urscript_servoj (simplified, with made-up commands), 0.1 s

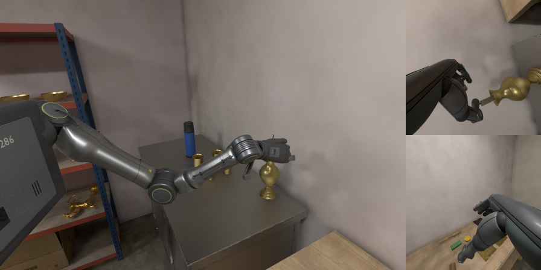R joints 20 90 132 46 -58 106, 607 -426 500, 61 44 -66, 76 -57 33, 114, tips 18 -13 147, 25 124 148, 5 125 149, -15 125 145, -33 123 122. L joints 48 5 78 -37 -69 -38, 875 331 280, 29 88 -37, -94 34 6, 30, tips 19 -23 128, 19 -89 130, 8 -52 88, -12 -48 78, -25 -46 71. Torso joints 874. Camera 527 -390 653, 7 94 -34, 99 -10 -5
right: servoj([0.3501, 1.5769, 2.3113, 0.8081, -1.0165, 1.8548])
right: rq_move(0)
right: set_thumb([0.018, -0.013, 0.147])
right: set_index([0.025, 0.124, 0.148])
right: set_middle([0.005, 0.125, 0.149])
right: set_ring([-0.015, 0.125, 0.145])
right: set_little([-0.033, 0.123, 0.122])
left: servoj([0.8458, 0.0943, 1.3529, -0.6398, -1.2052, -0.6687])
left: rq_move(189)
left: set_thumb([0.019, -0.023, 0.128])
left: set_index([0.019, -0.089, 0.130])
left: set_middle([0.008, -0.052, 0.088])
left: set_ring([-0.012, -0.048, 0.078])
left: set_little([-0.025, -0.046, 0.071])
set_torso([0.874])

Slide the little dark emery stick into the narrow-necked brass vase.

right: servoj([0.3529, 1.5738, 2.3123, 0.8085, -1.0206, 1.8529])
left: servoj([0.8519, 0.0699, 1.3695, -0.6628, -1.2313, -0.6770])
left: rq_move(188)
